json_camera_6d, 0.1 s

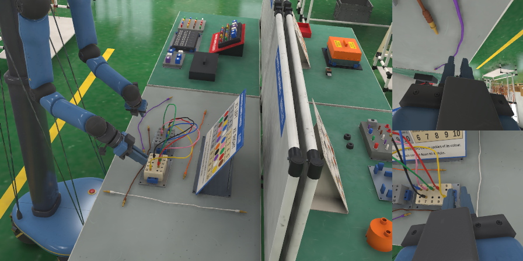R -201 109 1674, 71 55 43, 6 57 -82, 16. L -271 -83 2111, 5 35 94, -98 -14 11, 16. Base. Camera 1189, 6 -83 -56
{"right": {"position": [-0.201, 0.109, 1.674], "rotation": [0.700, -0.609, -0.373, 0.055, 0.567, -0.822], "gripper": 0.016}, "left": {"position": [-0.271, -0.083, 2.111], "rotation": [-0.168, 0.926, -0.337, -0.985, -0.140, 0.106], "gripper": 0.016}, "base": [0.000, 0.000, 0.000]}

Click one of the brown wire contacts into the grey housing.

{"right": {"position": [-0.201, 0.109, 1.674], "rotation": [0.700, -0.609, -0.373, 0.055, 0.567, -0.822], "gripper": 0.016}, "left": {"position": [-0.263, -0.082, 2.100], "rotation": [-0.142, 0.923, -0.358, -0.990, -0.122, 0.076], "gripper": 0.016}, "base": [0.000, 0.000, 0.000]}
